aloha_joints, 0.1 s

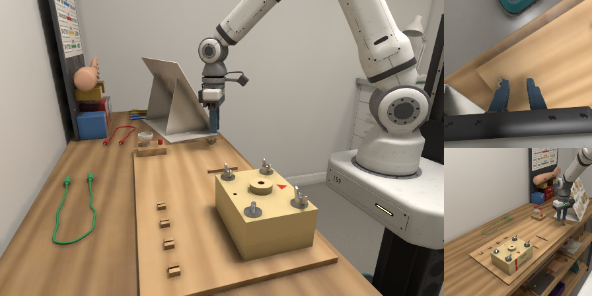R joints 37 23 111 1 46 -10, 446 -285 80, 0 1 -100, 46 89 1, 28. Torso joints 467. Camera 692 520 328, -30 -89 -35, -95 32 0
[0.641, 0.393, 1.944, 0.014, 0.811, -0.170, 0.26, 0.467]

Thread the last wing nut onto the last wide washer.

[0.691, 0.445, 1.881, 0.003, 0.819, -0.109, 0.26, 0.467]
